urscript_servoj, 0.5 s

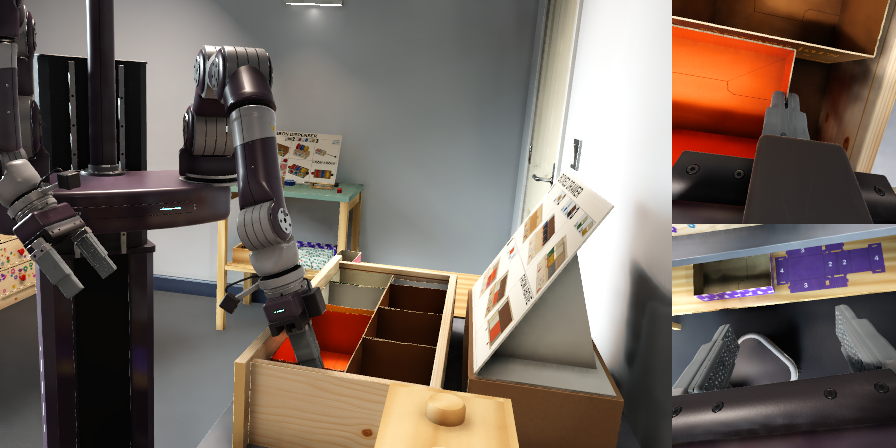R joints 11 -8 60 131 123 42 -4, 297 -110 191, 42 49 -76, 75 -66 0, 94. L joints -13 45 35 69 -46 25 96, 559 146 95, 28 25 -93, 68 -73 0, 1. Torso joints 764. Base. Camera 1271 -316 498, -81 55 -21, 55 83 6
servoj([0.2006, -0.1375, 1.0481, 2.2906, 2.1450, 0.7318, -0.0781]) # right
rq_move(0) # right
servoj([-0.2216, 0.7820, 0.6063, 1.2007, -0.7981, 0.4447, 1.6826]) # left
rq_move(251) # left
set_torso([0.764])
set_base([0.000, 0.000, 0.0000])

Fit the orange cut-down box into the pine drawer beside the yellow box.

servoj([-0.2194, 0.7784, 0.6129, 1.2032, -0.8055, 0.4413, 1.6887]) # left
rq_move(214) # left
set_base([0.000, 0.000, 0.0003])
